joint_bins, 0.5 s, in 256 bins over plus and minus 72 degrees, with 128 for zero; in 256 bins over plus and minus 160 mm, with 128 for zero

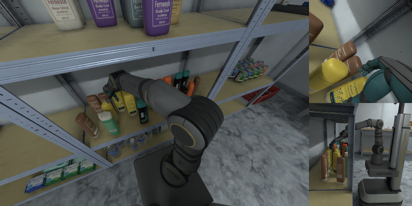R joints -26 -1 -3 107 5 29 -16, 482 198 226, 17 -2 -99, 82 55 13, 66, tips 13 0 105, 18 78 106, 4 78 106. Torso joints 173. Base. Camera 12 130 640, 61 -25 -75, -37 -93 0

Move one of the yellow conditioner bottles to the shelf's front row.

121 132 136 121 103 135 127 209 128 128 128 128 128 128 128 128 128 128 128 128 128
